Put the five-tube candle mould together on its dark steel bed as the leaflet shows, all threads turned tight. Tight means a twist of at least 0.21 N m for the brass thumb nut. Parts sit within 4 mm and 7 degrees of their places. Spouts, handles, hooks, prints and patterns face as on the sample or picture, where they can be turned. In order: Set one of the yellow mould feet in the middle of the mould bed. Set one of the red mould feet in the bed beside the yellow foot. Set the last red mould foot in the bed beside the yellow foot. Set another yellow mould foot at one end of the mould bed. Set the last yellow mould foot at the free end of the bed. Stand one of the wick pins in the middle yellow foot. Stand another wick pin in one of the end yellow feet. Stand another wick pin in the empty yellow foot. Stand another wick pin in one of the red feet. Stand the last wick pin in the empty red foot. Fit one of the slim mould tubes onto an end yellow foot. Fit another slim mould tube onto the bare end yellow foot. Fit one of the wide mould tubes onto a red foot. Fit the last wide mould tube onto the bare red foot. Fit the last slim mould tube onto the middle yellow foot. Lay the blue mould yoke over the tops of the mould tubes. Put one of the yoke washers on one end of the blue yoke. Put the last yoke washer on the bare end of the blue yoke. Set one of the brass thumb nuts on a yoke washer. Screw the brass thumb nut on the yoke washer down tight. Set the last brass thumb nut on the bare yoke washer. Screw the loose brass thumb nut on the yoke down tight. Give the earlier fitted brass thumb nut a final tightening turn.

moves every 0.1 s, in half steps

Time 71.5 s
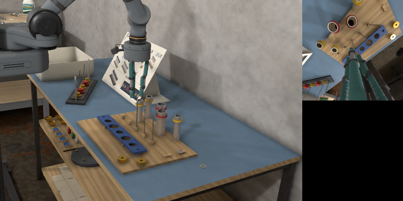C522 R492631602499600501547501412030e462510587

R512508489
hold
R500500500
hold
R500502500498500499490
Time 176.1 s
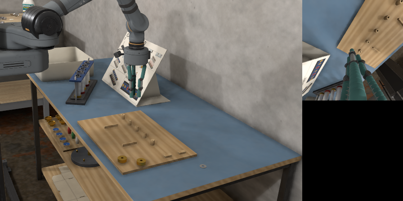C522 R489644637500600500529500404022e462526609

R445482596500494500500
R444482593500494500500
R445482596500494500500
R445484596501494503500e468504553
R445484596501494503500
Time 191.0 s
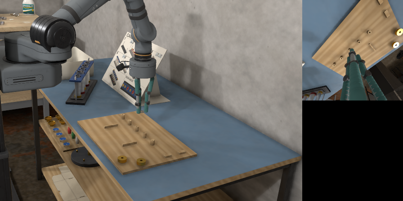C522 R496645598501600499547499412022e475522573

R420484577
R422484577
R422484577
R422484577
R422484577
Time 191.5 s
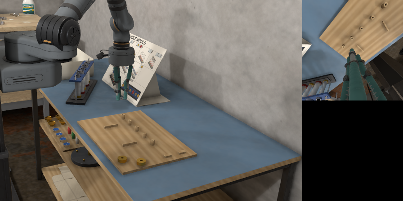C522 R475641618501600499547499412022e461518587

R422482577
R422482577
R422484577
R422484577e455508540
R422484577
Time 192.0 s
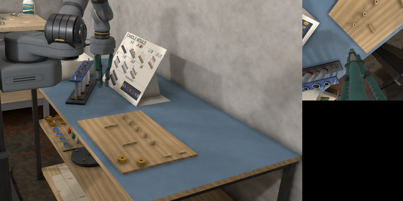C522 R453636639500600499547499412022e449518599

R422484577
R423486578
R423486580
R421488579
R425494574
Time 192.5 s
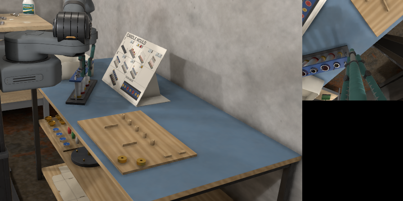C522 R431632660500600499547499412022e438521613

R430502570
R444510555501500503500
R465516535
R485514514
R497508503
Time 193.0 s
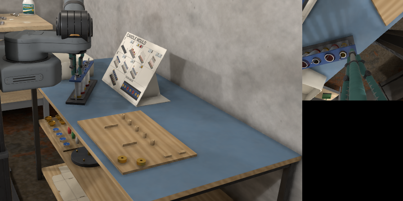C522 R421635670500600499547499412022e431527623

hold
hold
R501506498
R499512497501500498500
hold
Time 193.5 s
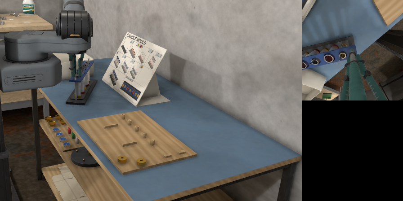C522 R421637670500600500547500412022e431528623

hold
hold
R500506500
R500512500
R500516500
R500518500
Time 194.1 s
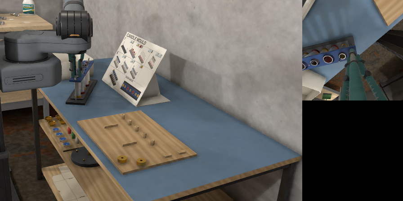C522 R421638670500600500547500412022e430529624

R500522500
R500516500500500500500
R500506500500500500503
hold
hold
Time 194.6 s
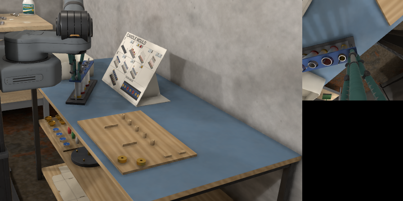C522 R421641670500600500547500412017e430531625

hold
R500492500500500500513
R500482500
R500470500
R500466500
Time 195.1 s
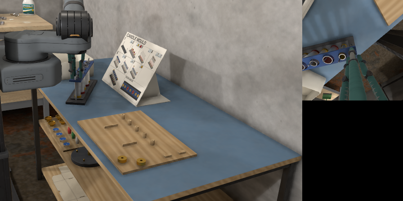C522 R421638670500600500547500412030e430528623

R500470500
R500478500
R500488500
hold
hold
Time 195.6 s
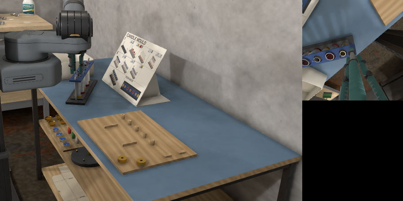C522 R421633670500600500547500412030e431525622

R500506500500508500494
R501512498500514500500
R501516498500512500500
R499518497499508502500
R498518499499506502500
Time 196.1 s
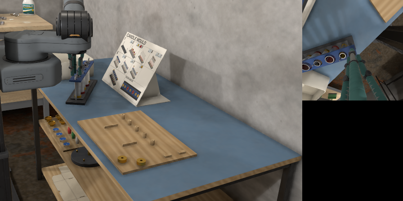C522 R421636670500600500540500408024e431527623

R500514500500502500500
hold
R500502500
hold
hold
R500500500500500500482
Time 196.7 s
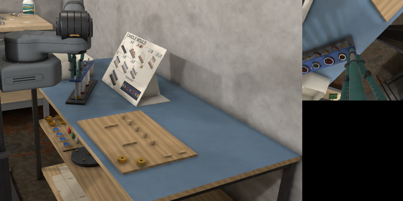C522 R421638670500600499538500408024e431528623

hold
hold
hold
hold
hold
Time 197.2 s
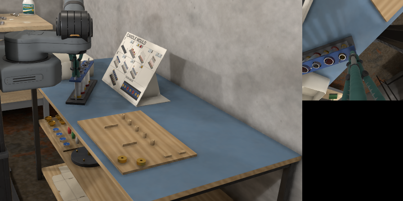C522 R421638670500600499538500408007e431528623

R500500500500500500497
hold
hold
hold
hold
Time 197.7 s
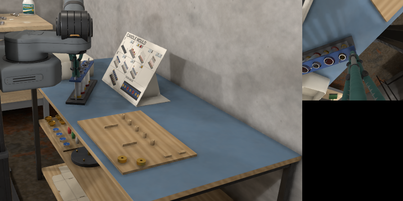C522 R421638670500600499538500408006e431528623

R500490500
R500478500
R500474500
R500476500
R500486500
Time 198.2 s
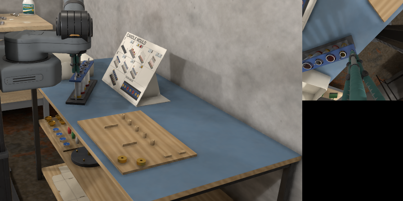C522 R421633670500600500538500408006e431525622

hold
hold
R501492496
R506486487
R518494466501500503500
R527508444500500506500
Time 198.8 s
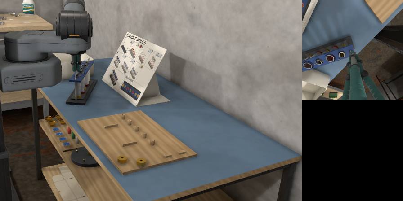C522 R422631666499600500538500408006e432522619

R537526426501500511500
R542540417501500515500
R544548413503500518500
R544550413503500518500e546516450
R543552415503500518500e549524455
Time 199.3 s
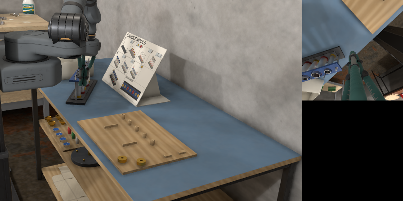C522 R434642645486599502538507408006e443522605

R541552415502500520500e554532459
R543554415501500517500e551538454
R542554417501500515500
R538554424502498513500
R534550435501498509500
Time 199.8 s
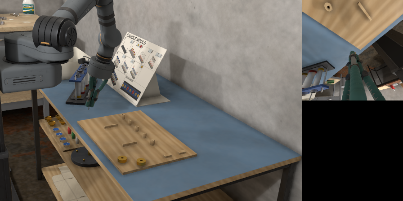C522 R444655624472596503536514408006e456533594

R523540455501500504500
R513528475
R504518489
R501512498
R500510500
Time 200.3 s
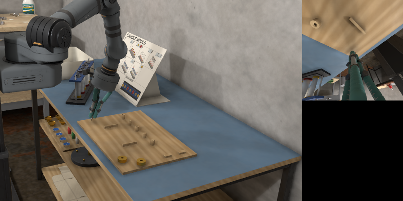C522 R448664616469595504536516408006e461539591

R500510500
R500506500
hold
hold
R500502500500500500530
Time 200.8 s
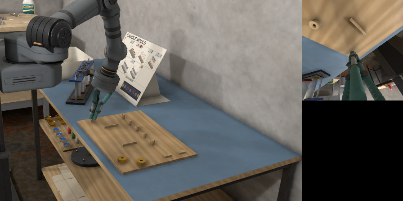C522 R448665615469595504536515408007e461540591

hold
hold
hold
hold
hold
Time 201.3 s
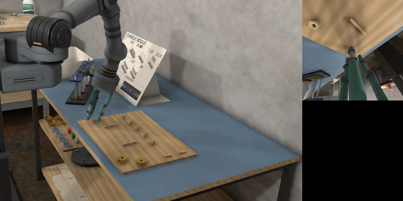C522 R448665615469595504536515408036e461540591

hold
hold
R502498501499500496500
R504490501497498489500
R504486499497498482500
R504484499497498478500
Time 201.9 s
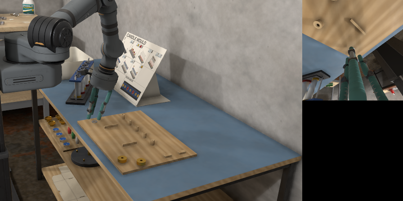C522 R449663615476597503537512408036e458537592

R504482499497498478500
R506482500497498478500
R507484498497500478500
R507486498497500478500
R502488501497498484500
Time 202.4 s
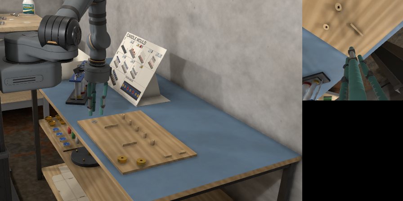C522 R451659615495600501540503408036e451527600

hold
R498500499499500497500
hold
hold
R500492500
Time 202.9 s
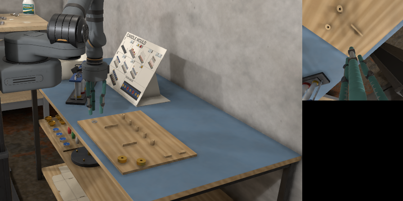C522 R451658615500600500540500408036e450525607

R500482500500498500500
R498480499500496500500
R496488499500494500500
R496514501500492500500
R497538501500492500500
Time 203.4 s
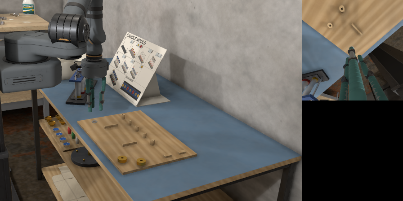C522 R450655615500600500544500410036e449523606

R497540501500494500500
R499528502
R500514500
hold
hold
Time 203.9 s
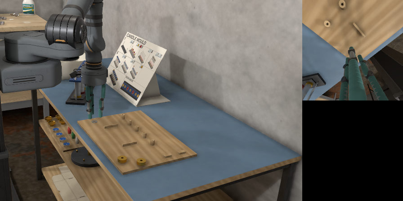C522 R450662615500600500547500412036e449529607

hold
R499506502
R502514501
R503522499
R503526499
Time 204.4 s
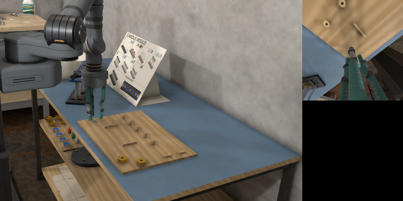C522 R450664615500600500547500411036e449532607

R500524500
R500516500
R500508500
hold
hold
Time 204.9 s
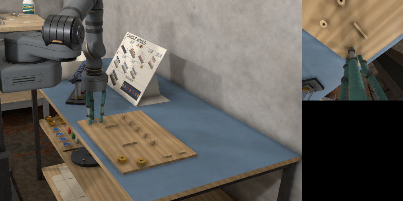C522 R450668615500600500546500411036e449536606

R500502500500500500481
hold
hold
hold
hold
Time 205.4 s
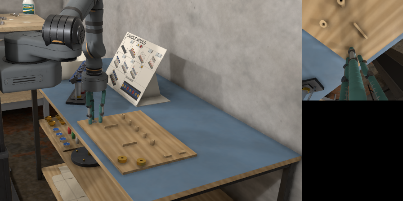C522 R450668615500600500546500411035e449536607

hold
R501502503
hold
hold
R500502500500500500492
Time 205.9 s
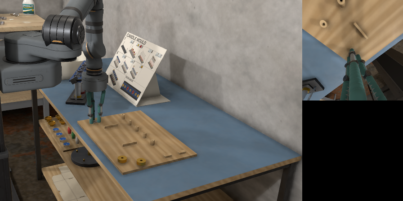C522 R450668615500600500546500411022e449536606

R500496500
R499486502
R494468513
R484452530
R473444550
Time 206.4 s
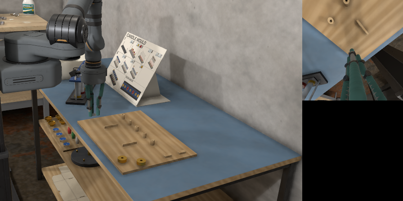C522 R448660620500600500546500411022e448529608

R466440565
R461442571
R460446571
R460450569
R458452568e458454558
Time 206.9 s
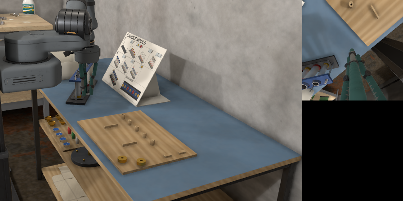C522 R438645639499600500546500411022e440514626

R458454568e459466522
R460454571e463476509
R460452577
R458456583
R457466585
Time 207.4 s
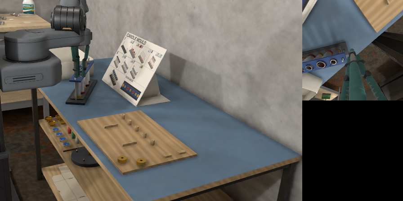C522 R426632659500600499546499411022e430507630

R461486573
R471506556
R482518534
R493522515
R499516504
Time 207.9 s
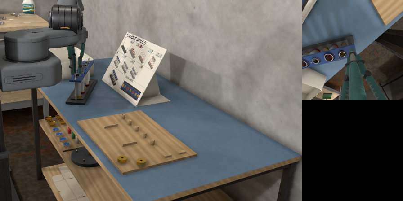C522 R421635670500600499546499411022e425511638

hold
hold
hold
R500506500
R501510498
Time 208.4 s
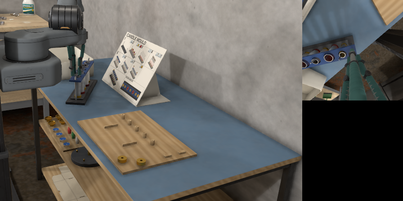C522 R421636670500600500546500411022e425512639

R501508498
hold
hold
hold
R500506500
R500510500
